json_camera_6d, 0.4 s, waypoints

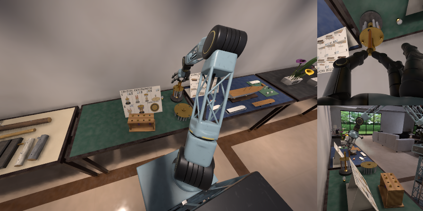R 240 -265 1113, 1 32 95, -99 -11 5, 8, tips 0 -18 176, 30 94 176, 0 14 178, -30 94 176. Base. Head -22 48. Camera 963, 0 -67 -74
{"arm": {"position": [0.240, -0.265, 1.113], "rotation": [-0.122, 0.940, -0.319, -0.993, -0.112, 0.048], "gripper": 0.008, "thumb": [0.000, -0.018, 0.176], "index": [0.030, 0.094, 0.176], "middle": [0.000, 0.014, 0.178], "ring": [-0.030, 0.094, 0.176]}, "base": [0.000, 0.000, 0.000], "head": [-0.385, 0.837]}

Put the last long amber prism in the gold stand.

{"arm": {"position": [0.240, -0.226, 1.156], "rotation": [-0.122, 0.940, -0.318, -0.992, -0.113, 0.047], "gripper": 0.000, "thumb": [0.000, -0.013, 0.174], "index": [0.030, 0.094, 0.176], "middle": [0.000, 0.005, 0.175], "ring": [-0.030, 0.095, 0.176]}, "base": [0.000, 0.000, 0.000], "head": [-0.385, 0.837]}
